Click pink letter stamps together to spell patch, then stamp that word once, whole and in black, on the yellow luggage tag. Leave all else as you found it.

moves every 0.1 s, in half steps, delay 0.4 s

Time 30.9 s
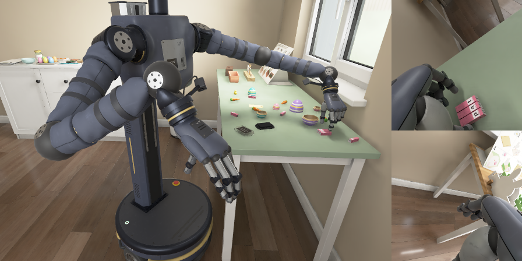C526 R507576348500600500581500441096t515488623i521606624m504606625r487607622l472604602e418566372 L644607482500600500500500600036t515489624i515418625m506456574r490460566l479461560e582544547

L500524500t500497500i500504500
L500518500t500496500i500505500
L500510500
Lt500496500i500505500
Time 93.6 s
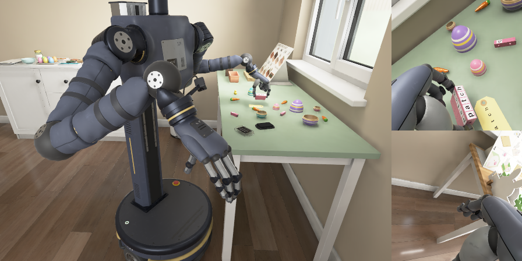C526 R507576348500600500581500441096t515488623i521606624m504606625r487607622l472604602e418566372 L597603578499600494401499516035t515488625i515421625m506455563r490457556l478458551e496567598

L513514505551498492500
L513518507539500493500t500478497
L513526507521500497500
L511534507
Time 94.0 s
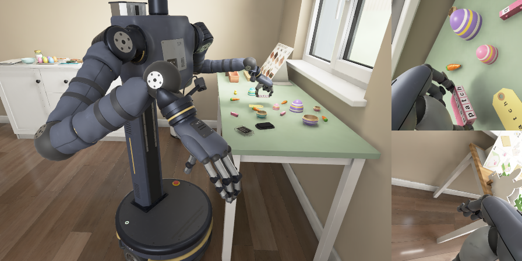C526 R507576348500600500581500441096t515488623i521606624m504606625r487607622l472604602e418566372 L601605581505591541401499514035t515488625i515421625m506455563r490457556l478458551e502566599

L507532506
L503526505t501484498i502515498
L500516502t500494500i500505500
L500508500t500501500i500499500
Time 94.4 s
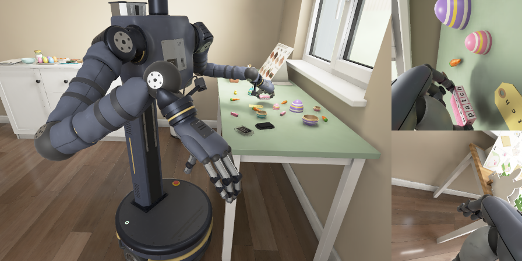C526 R507576348500600500581500441096t515488623i521606624m504606625r487607622l472604602e418566372 L604608583509575566401500513035t515488624i515421625m506455563r490457556l478458551e508568598

L500502500t500502500i499498500
Lt500503500i500497500
L500500500t500504500i500496500
Lt500508500i500491500m500501505r500502504l500502504
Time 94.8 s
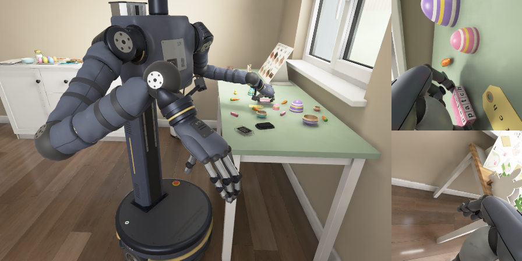C526 R507576348500600500581500441096t515488623i521606624m504606625r487607622l472604602e418566372 L605614584509575566401500513035t514488624i515421625m506455563r490457556l478458551e508570596

Lt500502500i500498500m500501506r500501503l500501503
L500492500t500506500i500492500m500500506r500502507l501502506
L500478500t501505500i501494500m500500506
L499456496i500493500m500500505r500500504l500500503e508482510
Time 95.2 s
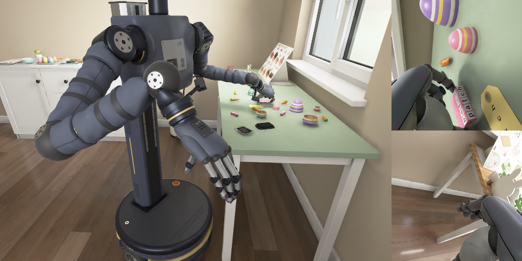C526 R507576348500600500581500441096t515488623i521606624m504606625r487607622l472604602e418566372 L605614584509575566401500513040t514492625i515417625m506455563r490457556l478458551e508570596

L498438491m500501505r500500502l500500502e511478513
L497428485i500499500r500500502l500500502e516482512
L497426479l501501502e520486509
L496438481r500500502
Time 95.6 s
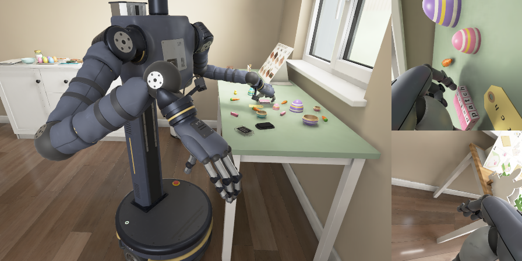C526 R507576348500600500581500441096t515488623i521606624m504606625r487607622l472604602e418566372 L605612584509575566401500513051t514498625i515408626m506456569r490459562l479461556e508569597

L499458487
L499480494
L501492496
hold
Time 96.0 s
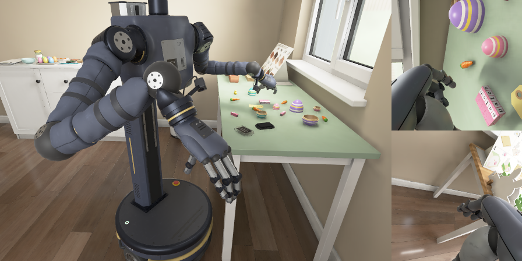C526 R507576348500600500581500441096t515488623i521606624m504606625r487607622l472604602e418566372 L604598580509575566401500514054t515501625i515405626m506457574r490459565l478461559e511565599

L500500500
hold
L496492507
L488484516
